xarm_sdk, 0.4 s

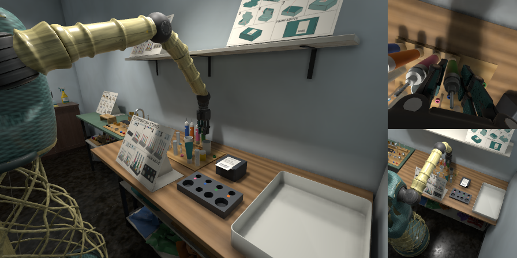R 917 -248 928, 0 0 -100, -10 -99 0, 32. Base. Camera 7 -945 1335, 72 62 -32, 65 -76 -2
arm.set_servo_cartesian([916.9, -247.9, 927.5, -179.8, -0.1, -5.8])
arm.set_gripper_position(243)
base.move(0.0, 0.0, 0.0)

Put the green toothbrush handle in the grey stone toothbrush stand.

arm.set_servo_cartesian([917.1, -247.8, 927.6, -179.9, -0.1, -5.8])
arm.set_gripper_position(0)
